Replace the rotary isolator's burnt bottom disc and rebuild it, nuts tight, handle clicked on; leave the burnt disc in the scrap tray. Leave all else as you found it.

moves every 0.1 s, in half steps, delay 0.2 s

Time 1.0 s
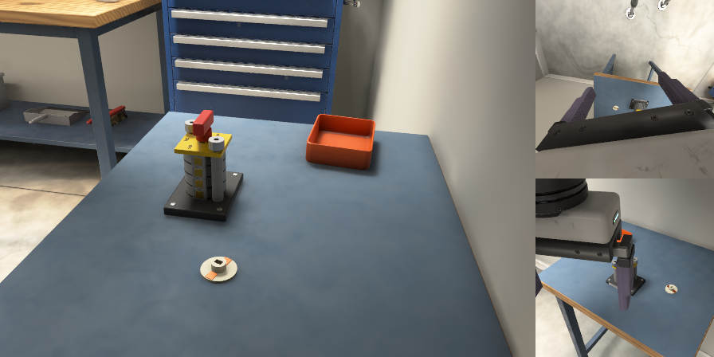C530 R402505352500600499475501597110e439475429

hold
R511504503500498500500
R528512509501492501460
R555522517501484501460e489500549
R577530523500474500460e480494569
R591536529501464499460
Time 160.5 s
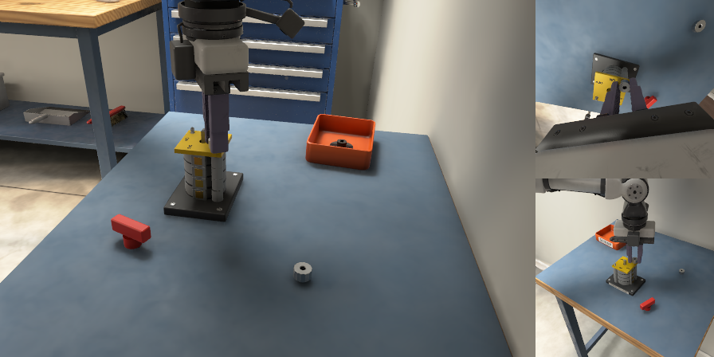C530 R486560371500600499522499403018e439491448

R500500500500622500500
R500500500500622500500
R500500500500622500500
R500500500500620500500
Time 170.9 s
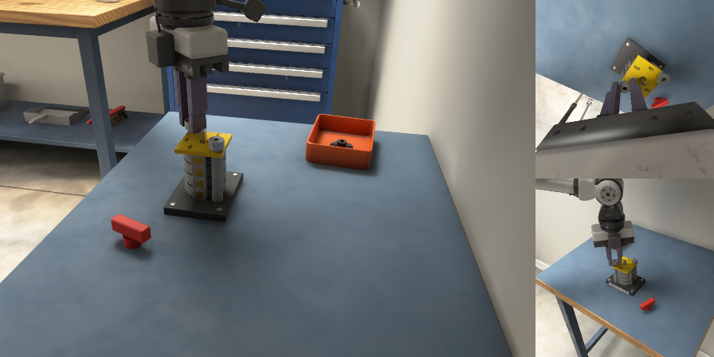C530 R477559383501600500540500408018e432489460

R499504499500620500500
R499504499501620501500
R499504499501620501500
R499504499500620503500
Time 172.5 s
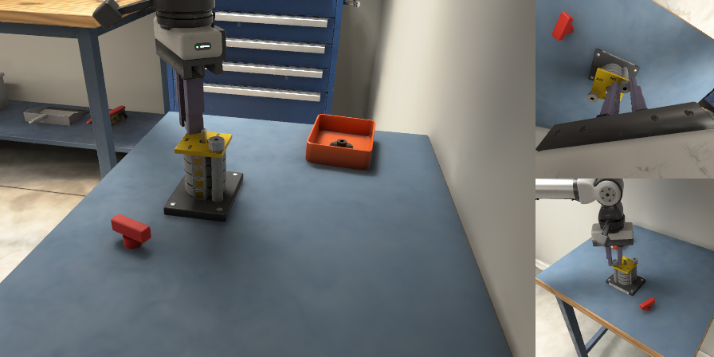C530 R477560383500600500463500593018e433500462

R501504499501620501500
R501504499501620501500
R501504499501614501510
R501504499500576500506
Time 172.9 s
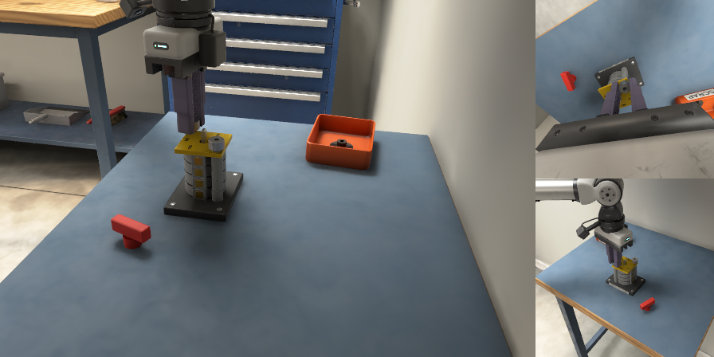C530 R477560384500600500543500591018e433502462

hold
hold
hold
R500500500
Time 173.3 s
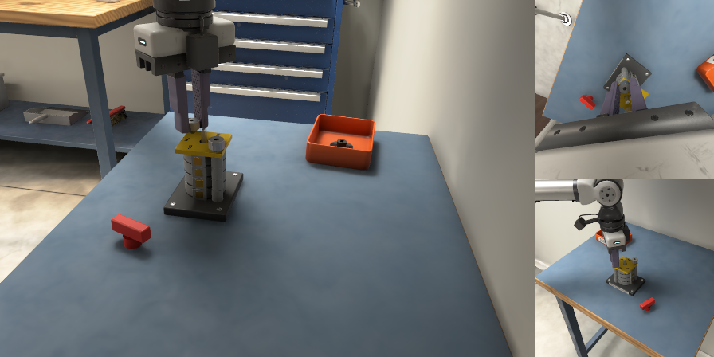C530 R477560384500600500577500564023e433503462

hold
hold
hold
R500500500500456500500
R500500500500410500500
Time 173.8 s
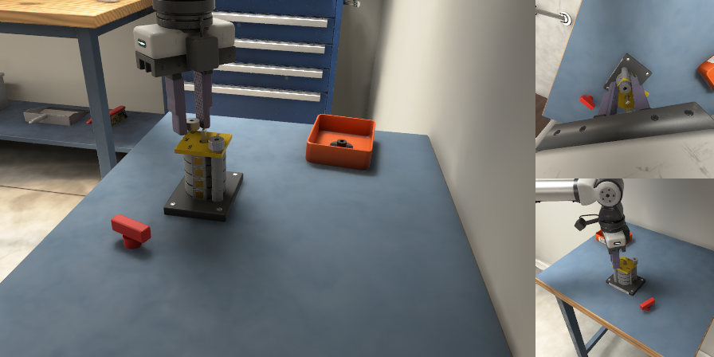C530 R477560383500600500577500564024e433503462

R500500500500384500500
R500500500500382500500
R500500500499382499500
R500500500499384499500
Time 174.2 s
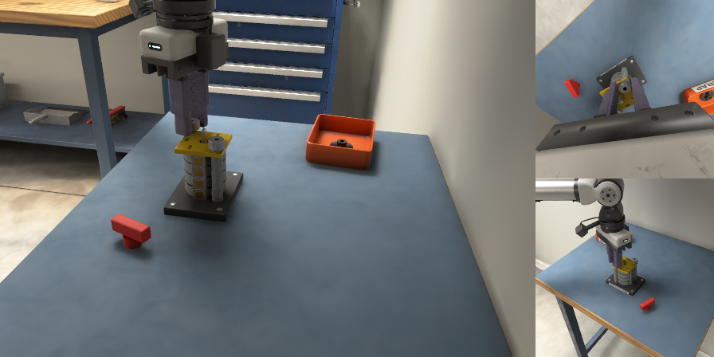C530 R477560383500600500537500593024e433502462

R500500500499384499500e499496501
R500500500500382500500
R500500500500382500500
R500498500499382499500
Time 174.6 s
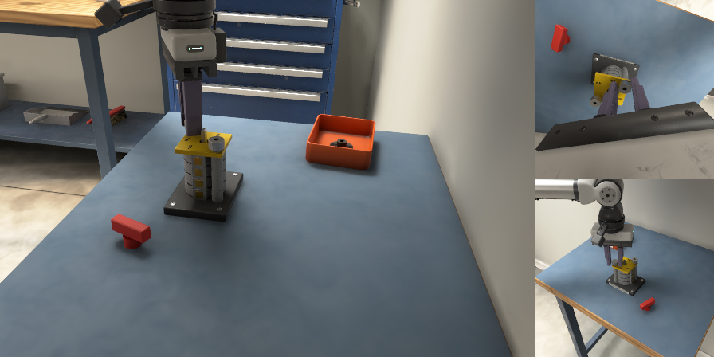C530 R477560383500600500459500591024e433500462

R500500500499382499500
R500500500500382500500
R500500500500382500500e499494501
R500498500499382499500
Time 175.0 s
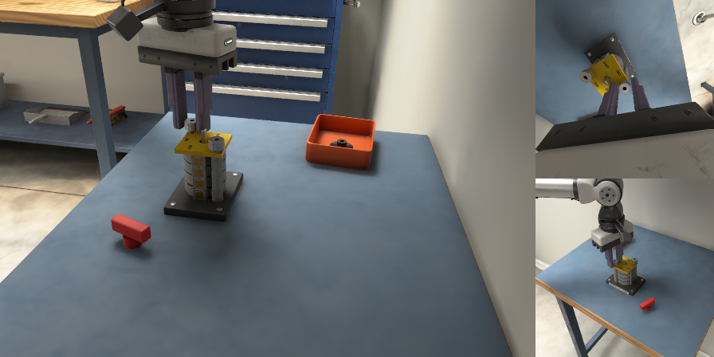C530 R477560383500600500405500532024e432498462

R500500500499382499500
R500500500500384500500
R500500500500384500500
R500500500500382500500
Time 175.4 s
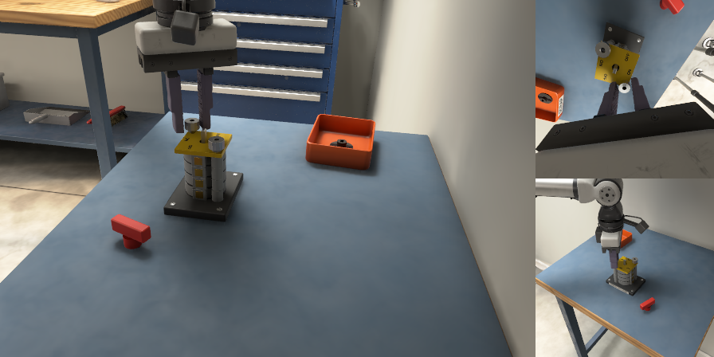C530 R477560383500600500412500453024e432496462

R500500500499382499500
R500500500499382499500
R500500500500382500500
R500500500500382500500e500486494
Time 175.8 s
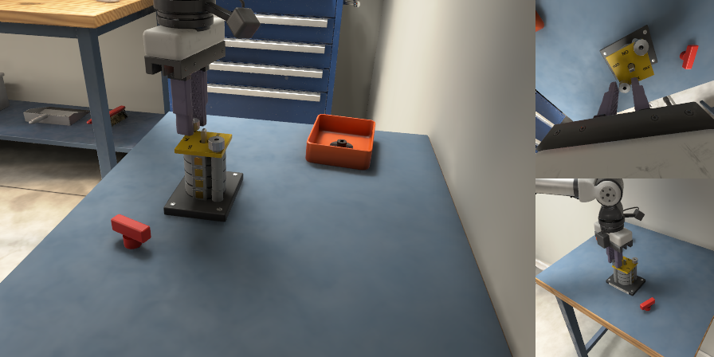C530 R477560383500600500473500404024e432492461

R500500500500382500500
R500500500500382500500
R500498500500382500500
R500500500501384499500
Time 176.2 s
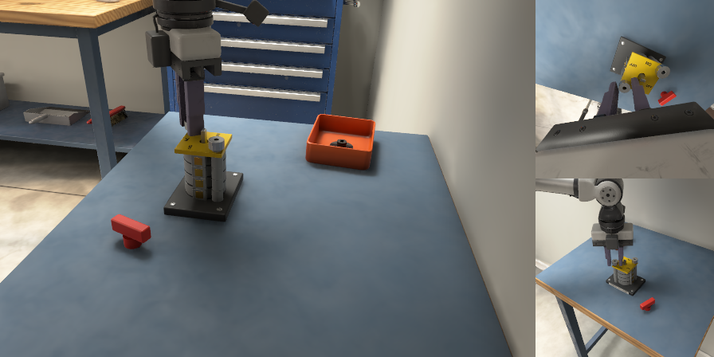C530 R477560383500600500560500420024e431488460

R500500500501384499500
R500500500500388500476e497484494
R500500500499420499500
R500500500499460499500
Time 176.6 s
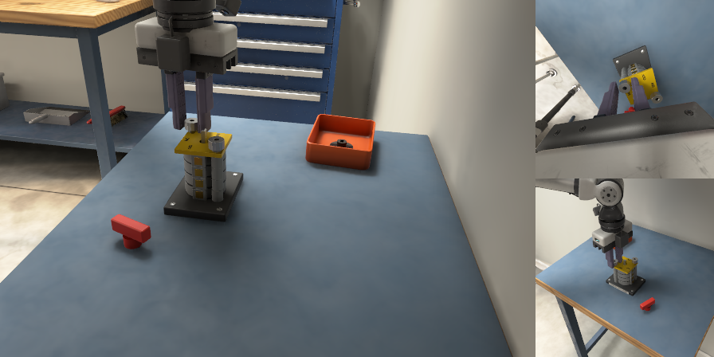C530 R477560383500600501598500479024e431484459

R500498500500488500500
hold
hold
hold
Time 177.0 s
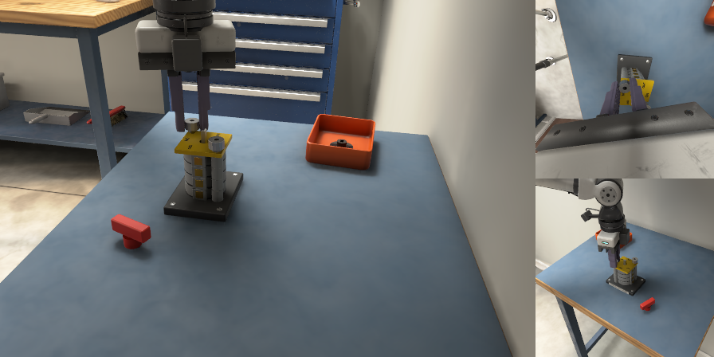C530 R477560383501600500599499516018e431483459

hold
R499500501500544500500
R500500500501590501500
R500500500501616501500
R500500500501620501500
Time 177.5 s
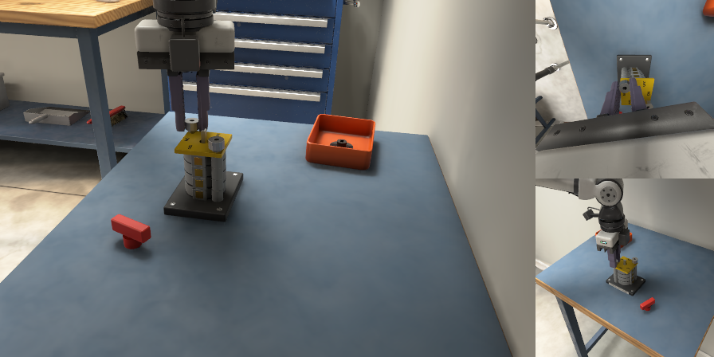C530 R477560383500600500599500488018e431484459

R500500500500620500500
R500500500499618501500
R500500500501618501500
R500500500501618501500
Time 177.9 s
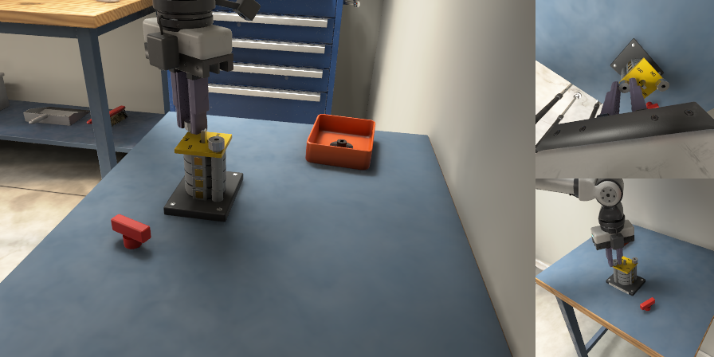C530 R477560383501600500566500425018e431488460

R500500500500618500500
R500500500500618500500
R500500500501620501500
R500500500501620501500
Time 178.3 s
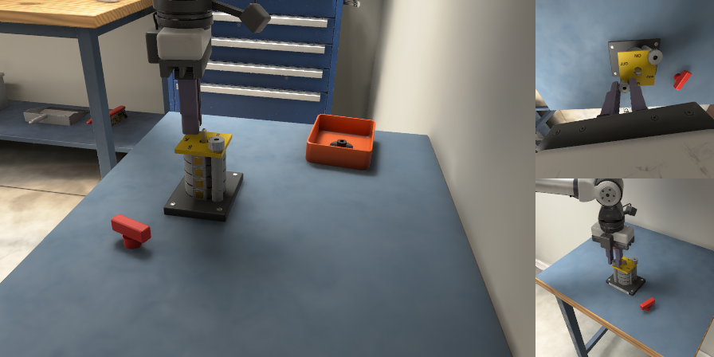C530 R477560383501600500481500402018e432492461

R500498500501618501500
R500498500500618500500
R500498500500618500500
R500498500500618500500
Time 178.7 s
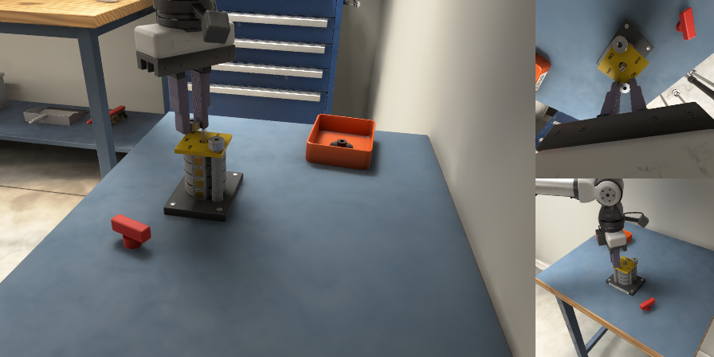C530 R477560383500600500421500439018e432494461

R499498499501618501500
R499498499501620501500
R499498499501620501500
R500498500500620503500
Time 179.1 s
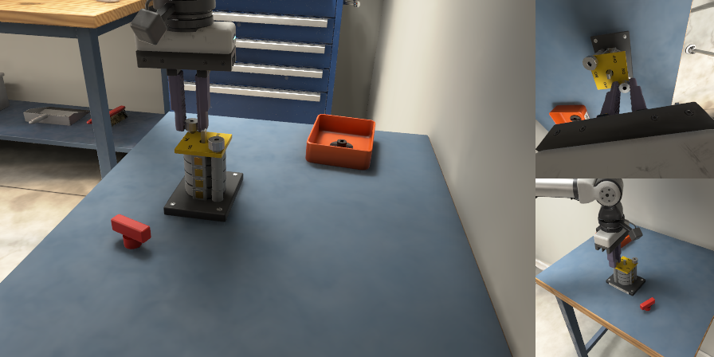C530 R477560383501600500401501516018e432497462

R500498500500618503500
R500498500501618501500
R500498500500618500500
R499498499500618500500
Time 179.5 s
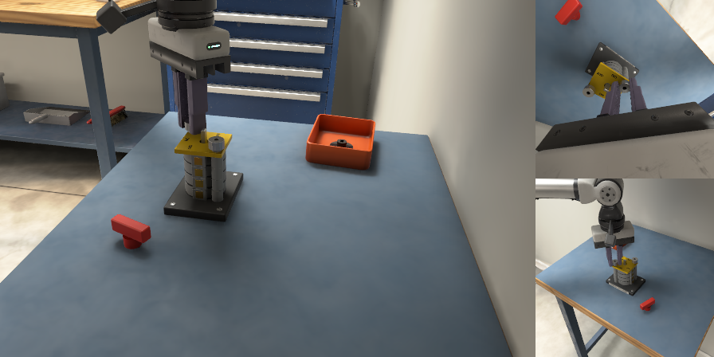C530 R477560383500600500445500583017e433499462

R500498500500618500500
R500498500500620500500
R500498500501620501500
R500498500501612501510
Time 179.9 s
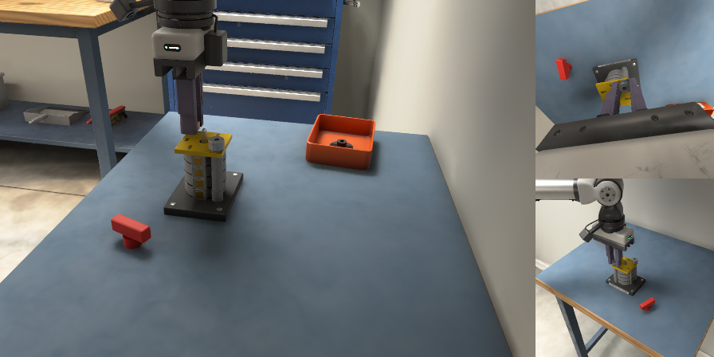C530 R477560383500600500533500594017e433501462

R499498499500572500506
R499498499500530500500
hold
R500498500
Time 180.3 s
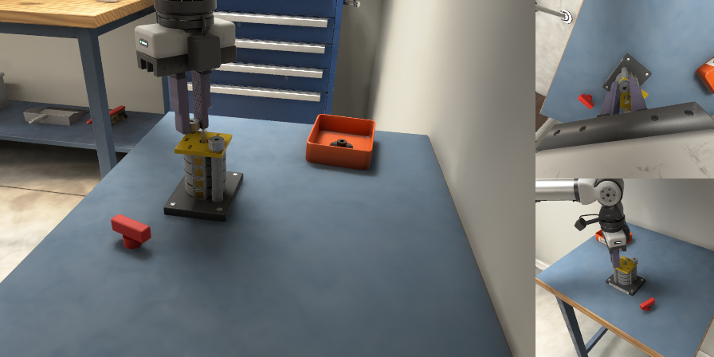C530 R477560383500600500576500565017e433502462

hold
hold
hold
hold
R500500500500456500500e501506499
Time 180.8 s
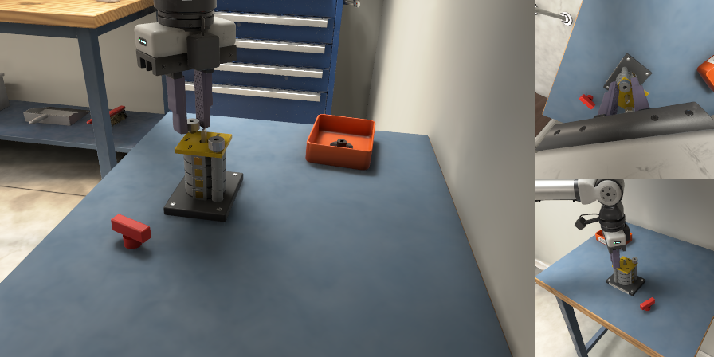C530 R477560383500600500576500565023e433502462

R500500500499410499500
R500500500499384499500
R499500501500382500500
R500500500500382500500
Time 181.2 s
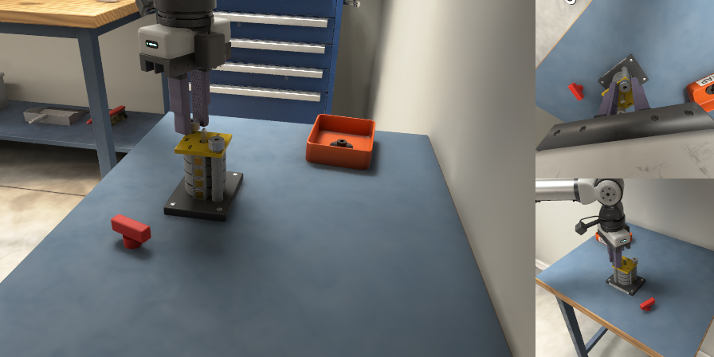C530 R477560383500600500546500589023e433503462

R500500500500382500500
R500500500500382500500
R500500500500384500500
R500500500499384499500e499496501
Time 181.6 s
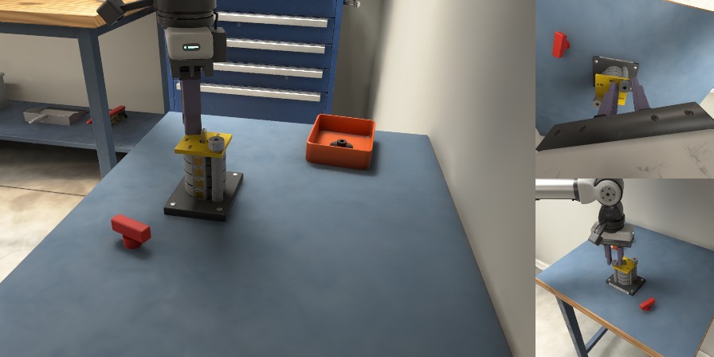C530 R477560383500600500467500594023e433501462

R500500500499382499500
R500500500499382499500
R500500500500382500500
R499500499500382500500
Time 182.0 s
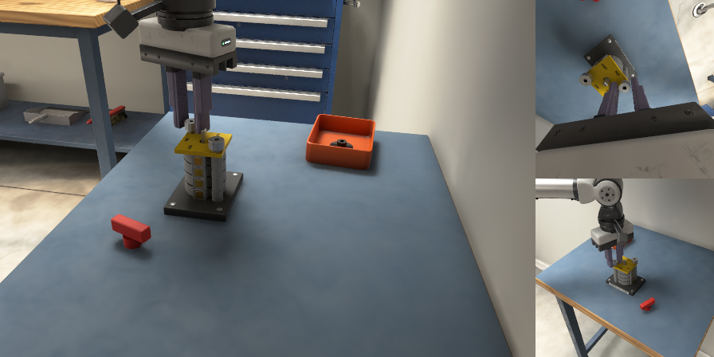C530 R477560383500600499409500541023e432499462

R500500500500382500500
R500500500500384500500
R500500500500382500500
R500500500499382499500e499490499
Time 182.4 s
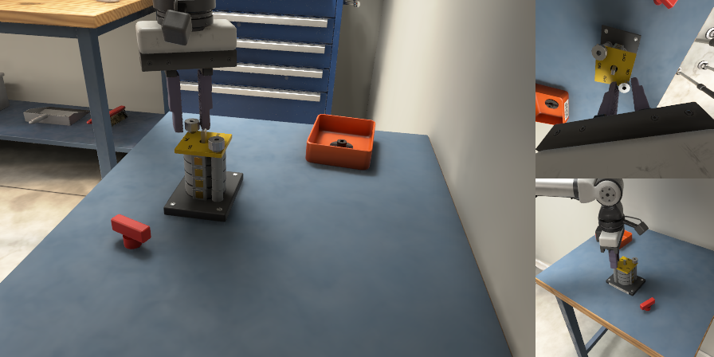C530 R477560383500600500412500453023e432495462

R500500500500382497500
R501500501500384500500
R500500500500382500500
R500500500500382500500
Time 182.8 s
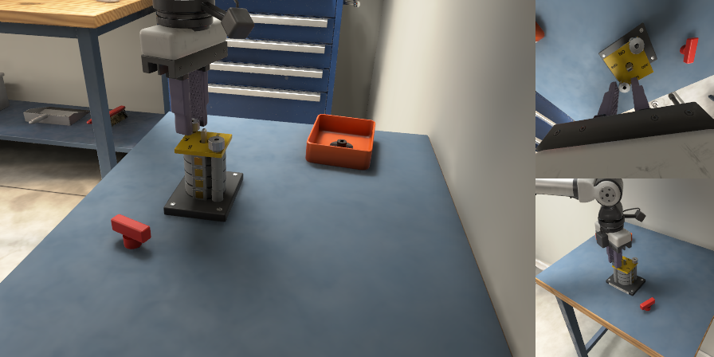C530 R477560383501600500464500407023e432494462

R500500500500382500500e497486500
R500500500499382499500
R500500500500382497500
R500500500501384499500
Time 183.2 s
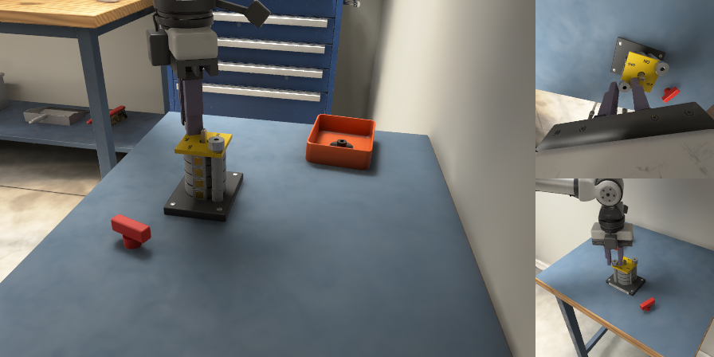C530 R477560383500600500544500410023e432490461

R500500500500384500500
R500500500500382500500
R500498500499388499477e496484499
R500500500500422500500
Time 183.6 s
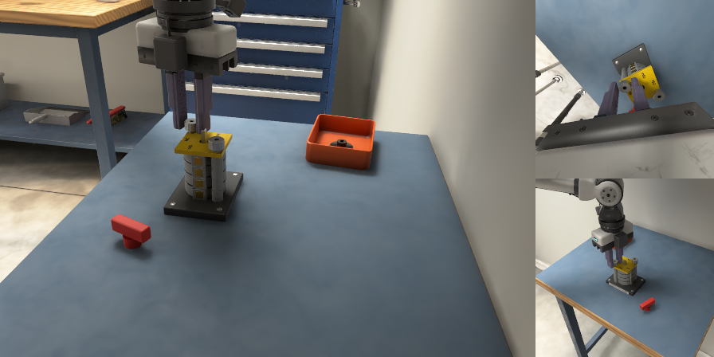C530 R477560383500600500595500470023e431486460

R500500500500460500500
R500500500500486500500
hold
hold
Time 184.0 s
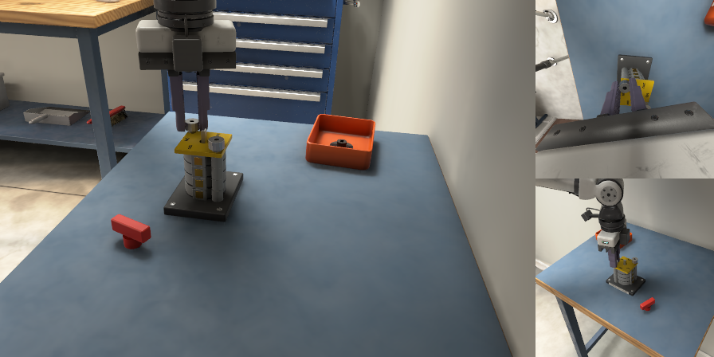C530 R477560383500600501599500517017e431483459

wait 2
R500500500500546500500
R500500500500592500500
R500500500500618500500
R500500500501618501500
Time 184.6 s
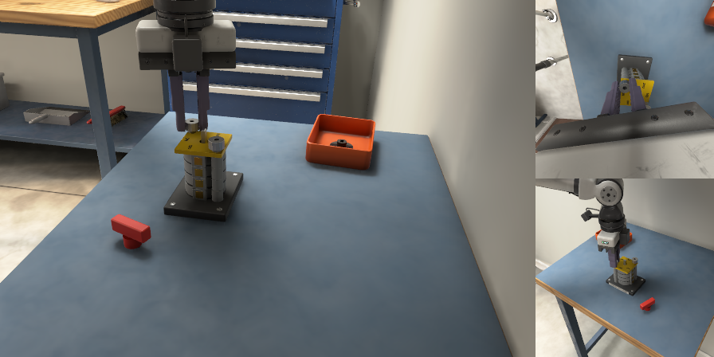C530 R477560383500600500600500508017e431484459

R500500500501618501500
R499500499501618501500
R499500499500618503500
R499500499500620503500
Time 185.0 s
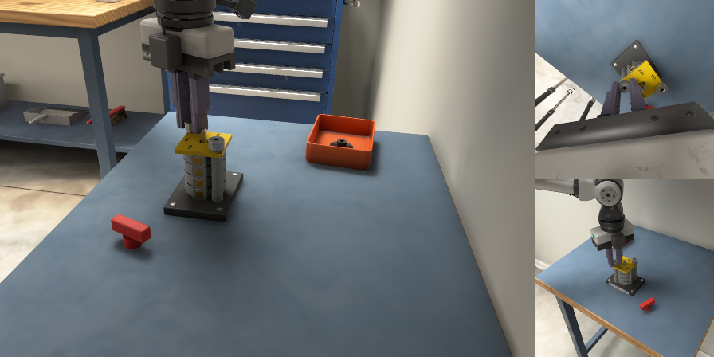C530 R477560383501600500574500433017e431488460

R499500499501620501500
R499500501501620501500
R497500500501618501500
R497500500501618501500
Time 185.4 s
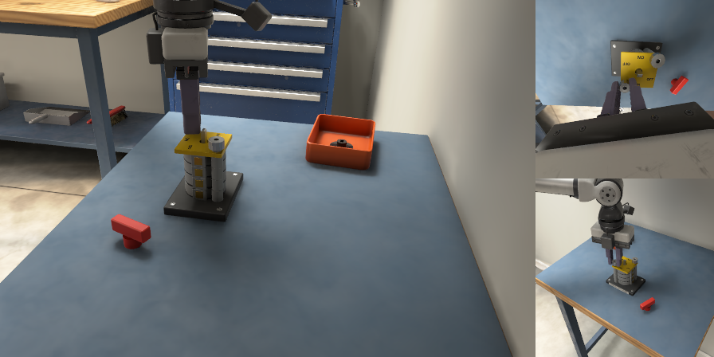C530 R477560383501600500501500400017e432492461

R499500499501618501500
R500500500501620501500
R500500500501620501500
R499500501501618501500
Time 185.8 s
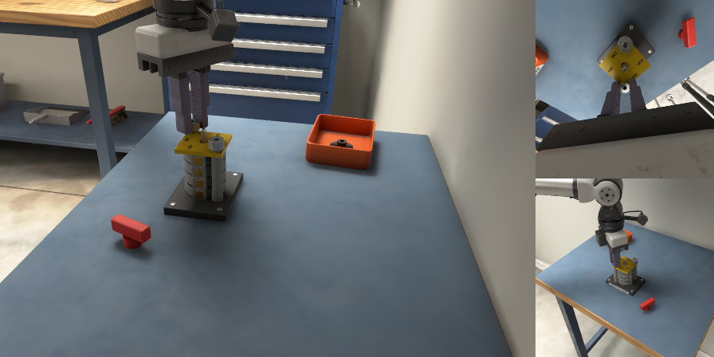C530 R477560383501600499421500439017e432495462

R500498500501618501500
R500498500501620501500
R500498500501620501500
R500498500500618500500
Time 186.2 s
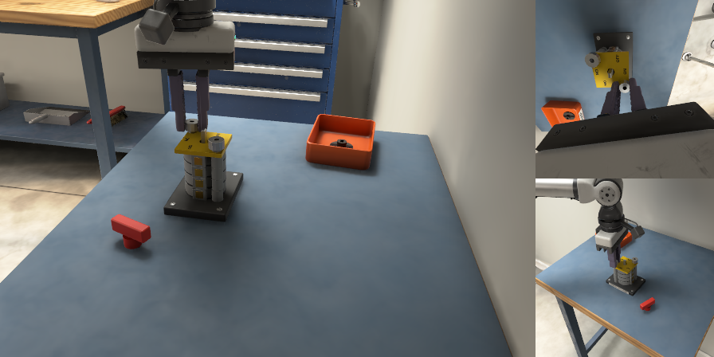C530 R477560383500600500401500517017e432498462

R500498500501618501500
R500498500501618501500e501518501
R500498500500620500500
R500498500500620500500
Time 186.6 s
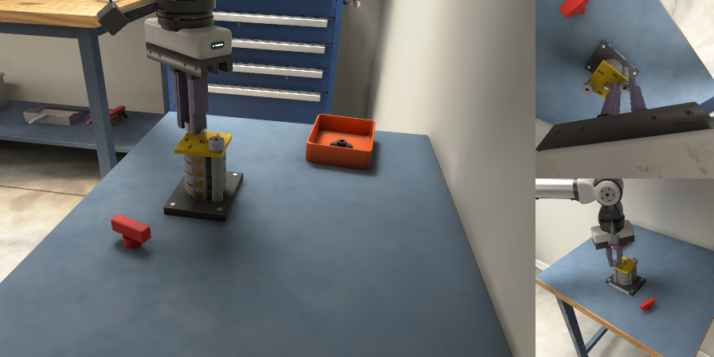C530 R477560383500600500445500584017e433500462

R500498500500620500500
R500498500501618501500
R500498500501618501500
R500498500501612501510
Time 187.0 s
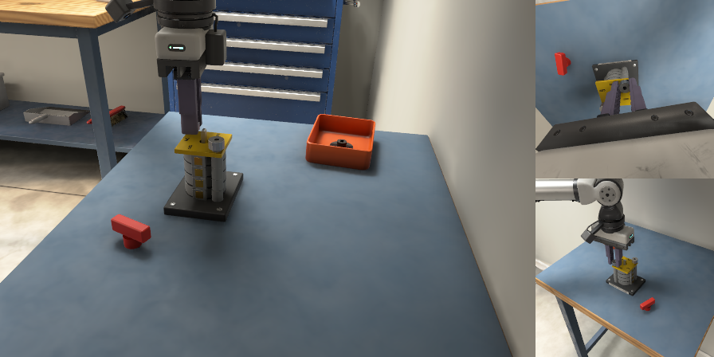C530 R477560383500600500514500599017e433502462

R500498500500574500507
hold
hold
R500498500500500500500
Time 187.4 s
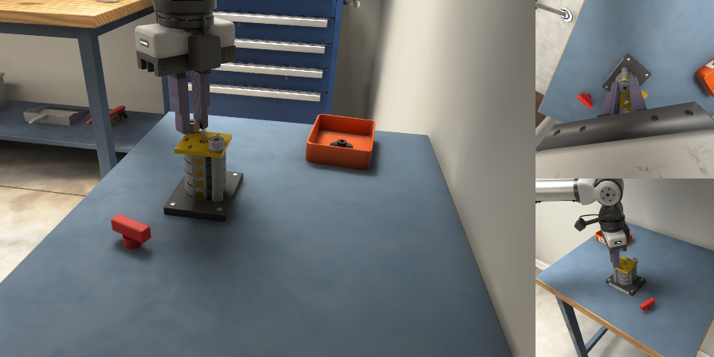C530 R477560383500600500577500564017e433503462

hold
hold
hold
R499500499500454500500
R499500499500408500500
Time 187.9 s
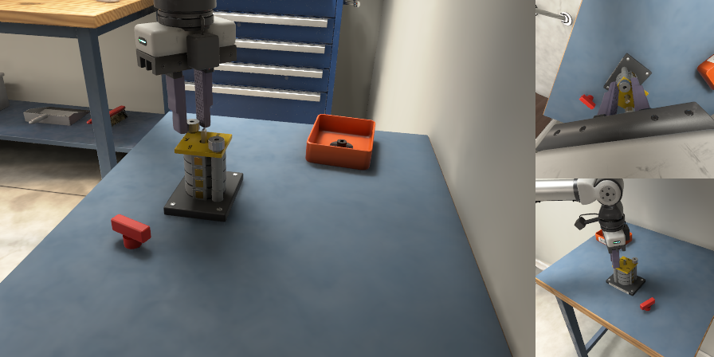C530 R477560383500600500577500564024e433503462

R500500500500382500500
R500500500500380500500
R500500500500380500500
R500500500500380500500e500498500
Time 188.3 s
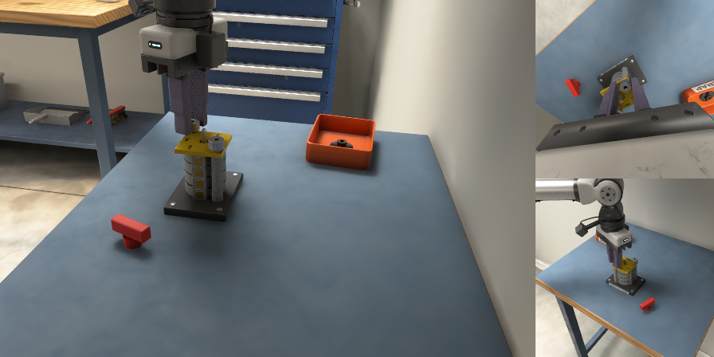C530 R477560383500600500527500596024e433501462

R500500500499380499500
R500500500499380499500
R500500500500380500500
R500500500500380500500
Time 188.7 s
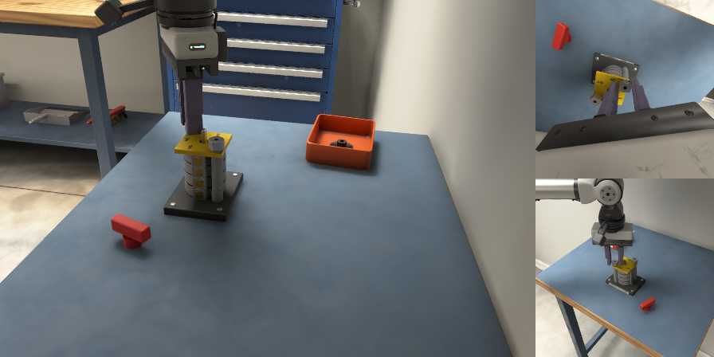C530 R477560383500600499447501585024e433500462

R500500500500380500500
R500500500500380500500
R500500500500380500500
R500500500500382497500e500492497
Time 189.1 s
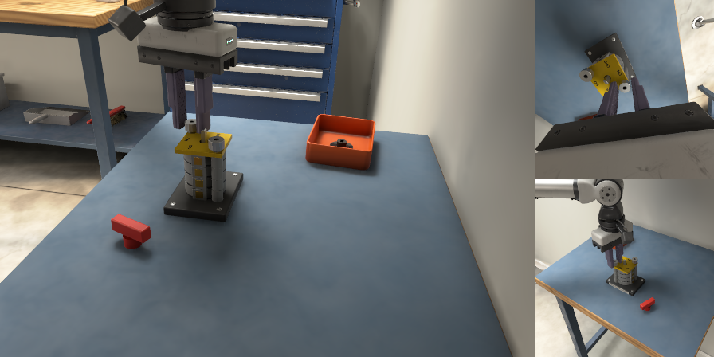C530 R477560383500600500404500528024e432498462

R500500500500382497500
R500500500499380499500
R501500501500380500500
R501500501500380500500
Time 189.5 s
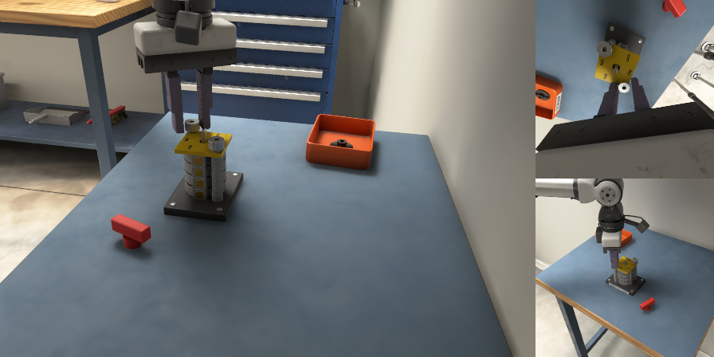C530 R477560383501600500420501440024e432495462

R500500500500380500500
R500500500499380499500
R500500500499380499500
R500500500499380499500e497486500
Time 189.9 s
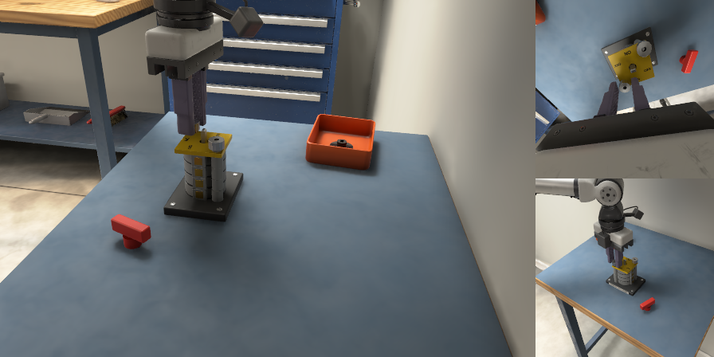C530 R477560383500600500490500400024e432492461

R500500500500380500500
R500500500500380500500
R500500500500380500500
R499500501500386500476
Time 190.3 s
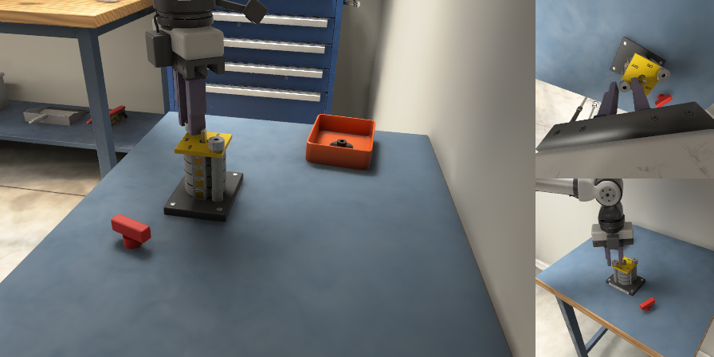C530 R477560383500600500567500426024e432489460

R499500501500420500500
R500498500500460500500
R499500499500486500500
hold
